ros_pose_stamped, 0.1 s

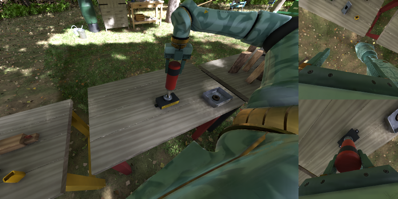R 449 -394 250, 0 0 -100, -64 -77 0, 58. L 333 482 446, 0 0 -100, 0 -100 0, 110. Base. Head -34 49. Camera 155 -45 532, 54 -37 -75, -56 -83 0
right_pose: {position: {x: 0.4491, y: -0.3937, z: 0.2498}, orientation: {x: 0.941, y: -0.339, z: 0.001, w: 0.001}}
right_gripper: {position: 0.0583}
left_pose: {position: {x: 0.3328, y: 0.4815, z: 0.4465}, orientation: {x: -1.000, y: 0.000, z: 0.002, w: 0.000}}
left_gripper: {position: 0.1100}
base: {forward: 0.0000, left: 0.0000, turn_left: 0.000}
head: {pan: -0.600, tilt: 0.851}

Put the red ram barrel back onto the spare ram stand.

right_pose: {position: {x: 0.4474, y: -0.3935, z: 0.2519}, orientation: {x: 0.941, y: -0.339, z: -0.002, w: 0.002}}
right_gripper: {position: 0.0459}
left_pose: {position: {x: 0.3320, y: 0.4822, z: 0.4464}, orientation: {x: -1.000, y: 0.000, z: 0.002, w: 0.000}}
base: {forward: 0.0000, left: -0.0001, turn_left: 0.000}
